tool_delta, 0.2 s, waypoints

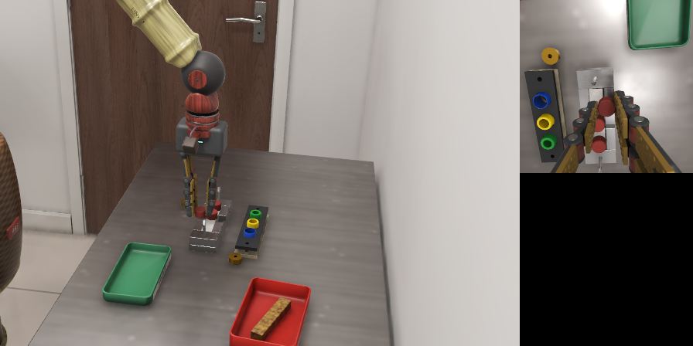R -85 664 1180, 0 100 -1, -99 0 15, 22. Camera 747, 2 45 90, 100 -5 0

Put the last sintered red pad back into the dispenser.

R500486514501499500497
